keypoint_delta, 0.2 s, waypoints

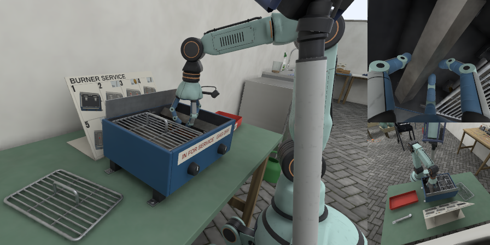R 37 270 710, 1 100 0, -62 1 -79, 52, tips 0 -47 146, 21 19 144, -18 19 144. Base. Camera 1173, 3 36 93, 100 -10 0

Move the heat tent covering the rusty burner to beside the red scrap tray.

R500466500491500488509500512t500521496i494489496m506486496
